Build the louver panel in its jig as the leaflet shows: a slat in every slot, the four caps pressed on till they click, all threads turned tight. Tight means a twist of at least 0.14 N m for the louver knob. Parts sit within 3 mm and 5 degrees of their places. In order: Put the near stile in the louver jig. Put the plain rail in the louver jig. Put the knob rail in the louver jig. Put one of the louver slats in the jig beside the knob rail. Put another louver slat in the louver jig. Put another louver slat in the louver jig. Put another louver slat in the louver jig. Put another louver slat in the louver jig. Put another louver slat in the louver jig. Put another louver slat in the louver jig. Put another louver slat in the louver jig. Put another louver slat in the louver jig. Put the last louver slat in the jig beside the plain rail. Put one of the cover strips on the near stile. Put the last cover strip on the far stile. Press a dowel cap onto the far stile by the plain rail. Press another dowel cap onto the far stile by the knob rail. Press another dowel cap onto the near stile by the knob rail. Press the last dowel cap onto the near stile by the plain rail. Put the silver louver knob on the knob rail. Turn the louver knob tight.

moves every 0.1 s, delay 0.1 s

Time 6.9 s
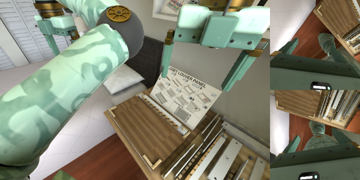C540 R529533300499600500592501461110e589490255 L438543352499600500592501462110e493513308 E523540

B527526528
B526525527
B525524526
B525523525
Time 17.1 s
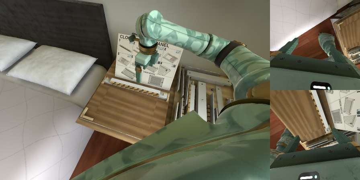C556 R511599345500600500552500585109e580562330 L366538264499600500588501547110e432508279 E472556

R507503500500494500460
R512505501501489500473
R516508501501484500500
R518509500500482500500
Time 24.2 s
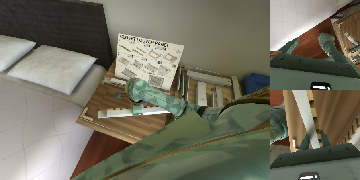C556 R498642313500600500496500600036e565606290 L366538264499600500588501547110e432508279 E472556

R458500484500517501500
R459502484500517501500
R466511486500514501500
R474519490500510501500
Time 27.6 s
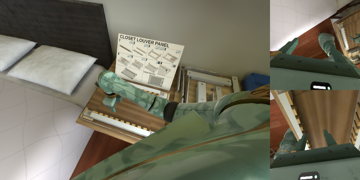C556 R473640325501600498532501595058e537604295 L366538264499600500588501547110e432508279 E472556

R519485550501499500500
R525484547
R531484543
R537483538
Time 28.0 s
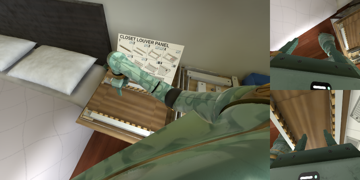C556 R482634346500600499531501595058e540597307 L366538264499600500588501547110e432508279 E472556

R541482533
R544481529500499500500e535485520
R546482524e544479522
R549482520
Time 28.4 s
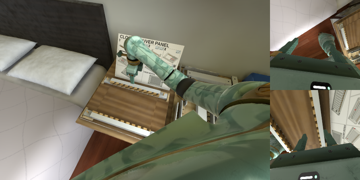C556 R500626360500600499530501595058e552592315 L366538264499600500588501547110e432508279 E472556

R551482516e545480510
R551482513e546479507
R551482510e543480502
R553483507e540483496
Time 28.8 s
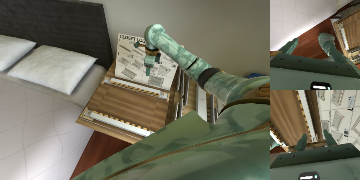C556 R522618367500600499530501595058e572583320 L366538264499600500588501547110e432508279 E472556

R553483506e538483493
R553483504500499499500e537483491
R553483502e536482489
R553484501e535482487
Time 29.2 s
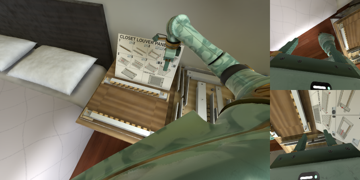C556 R545611370500600499529500596058e589576317 L366538264499600500588501547110e432508279 E472556

R554484500e532481486
R554483500e530480484
R553483499e527481484
R552485499e523483484
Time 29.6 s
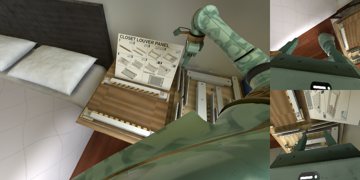C556 R568604370500600500530500596058e604567311 L366538264499600500588501547110e432508279 E472556

R548486499499500499500e518486486
R537489498
R524493498
R512496499
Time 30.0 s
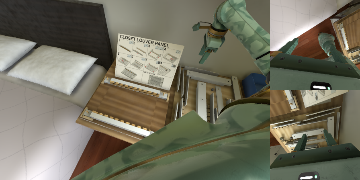C556 R586599369500600499529501596058e612562305 L366538264499600500588501547110e432508279 E472556

R504499500
hold
R500500499
hold
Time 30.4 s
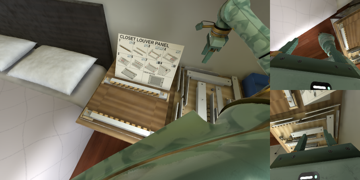C556 R588598369500600499530501596058e613561304 L366538264499600500588501547110e432508279 E472556

hold
R500500500
R500503500e504494500 L500503500e500503500
R500509500e509489499 L500509500e500508501
R500515500e509490500 L500515500e499515502
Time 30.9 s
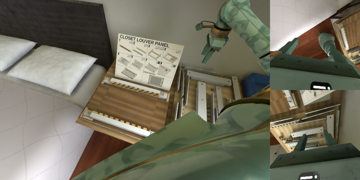C556 R588598369501600499530501596058e614559304 L366538264499600500588501547110e432508279 E472556

R500520500500499500500e507497500 L500520500e499520504
R499524500e505504500 L499525500e499523505
R499525500e503511501 L500526500e499524505
R500524500e501517501 L500524500e499524505
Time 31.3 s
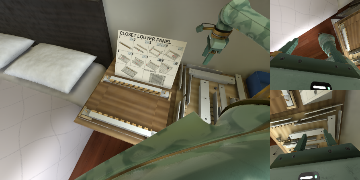C556 R589600367501600499529501596058e618550302 L367539262499600500588501547110e433509279 E472556

R500522500e500521501 L500521500e498522505
R500521500e500522501 L500521500e498521505
R500520500e500523501 L500521500e498521505
R500522499e499525501 L500522500499500500500e498523506
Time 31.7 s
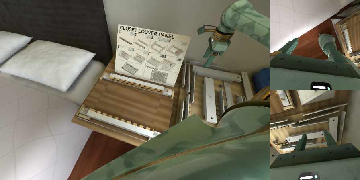C556 R591600365501600499529501596058e619549299 L368540260499600500588501547110e434509278 E472556

R500521499e499524500 L500520500e498522506
R500518500e499521501 L500518499e498519505
R500519499e499521501 L500519499e498519505
R500519499e499522501 L500520499e498520505
